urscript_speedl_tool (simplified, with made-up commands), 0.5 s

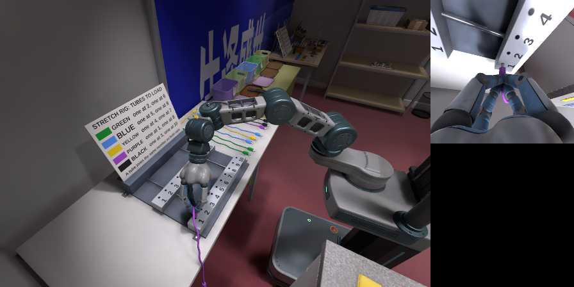R -64 605 368, -7 87 -49, 59 -36 -72, 4, tips 0 -9 159, 11 0 159, 0 14 160, -12 0 160. Base. Camera 1515, 1 66 75, 100 -1 0

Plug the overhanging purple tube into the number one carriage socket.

speedl(in_tool([0.015, -0.013, 0.031, 0.00, 0.00, 0.00]), a=5)
rq_move(255)
set_thumb([0.000, 0.000, 0.000])
set_index([0.000, 0.000, 0.000])
set_middle([0.000, 0.000, 0.000])
set_ring([0.000, 0.000, 0.000])
set_base([0.000, 0.000, 0.000])
